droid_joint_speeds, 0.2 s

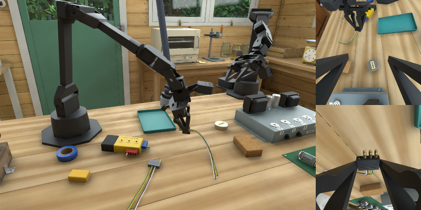R joints 51 9 112 2 40 -5, 327 -138 868, 19 26 -95, -81 58 0, 35. L joints 46 -7 119 50 40 86, 279 102 989, 5 -75 -66, -94 20 -28, 66. Camera 807 -508 1203, -81 44 -39, 47 88 1

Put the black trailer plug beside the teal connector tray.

[0.12, 0.15, 0.14, 0.42, -0.40, -1.15, 0.63, 0.00, 0.00, 0.00, 0.00, 0.00, 0.00, 0.00]
